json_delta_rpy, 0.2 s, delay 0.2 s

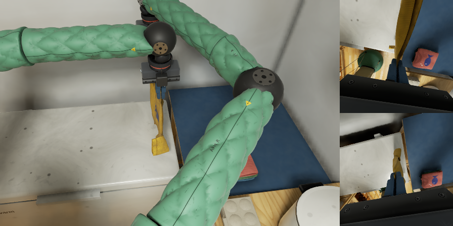R 918 -318 380, -5 -3 -100, 11 -99 2, 3. L 668 -344 380, 6 -1 -100, 10 -99 2, 3. Camera 48 -334 945, 69 -5 -73, -4 -100 3

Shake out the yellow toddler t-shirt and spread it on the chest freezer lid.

{"right": {"position": {"x": -3.2, "y": 30.8, "z": -26.5}, "rotation": {"roll": -1.9, "pitch": -0.5, "yaw": -0.1}, "grip": 0.00}, "left": {"position": {"x": -3.4, "y": 30.8, "z": -27.1}, "rotation": {"roll": -2.2, "pitch": 0.2, "yaw": 0.1}, "grip": 0.00}}
